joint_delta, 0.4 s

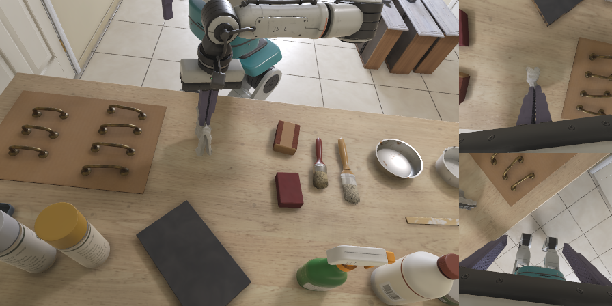R joints 136 -2 -97 70 -44 98 -107, 366 70 250, 0 0 -100, 0 -100 0, 128. L joints -30 116 40 102 112 -86 -89, 437 384 117, 10 -3 -99, 88 -46 10, 3. Torso joints 229. Camera 728 748 666, -41 -37 -83, -75 65 8

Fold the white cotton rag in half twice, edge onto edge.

L483513482458453606682501
